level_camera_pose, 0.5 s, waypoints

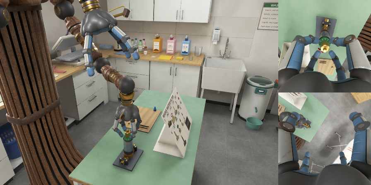R -102 200 679, 31 94 -15, -50 3 -87, 195, tips 0 -110 179, 109 0 179, 0 109 179, -109 0 179. L -64 655 862, 0 100 0, -86 0 -51, 55, tips 0 38 179, 37 0 179, 0 -37 179, -37 0 179. Base. Camera 847, 0 43 90, 100 0 0
R475550420531594485450503413195t500500500i500500500m500500500r500500500 L484664465500600500414500449055t500500500i500500500m500500500r500500500 B500500500

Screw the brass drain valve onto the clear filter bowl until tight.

R475550420530594486450503413195 L484664466500600501413500451044t500494500i495500500m500505500r505500500
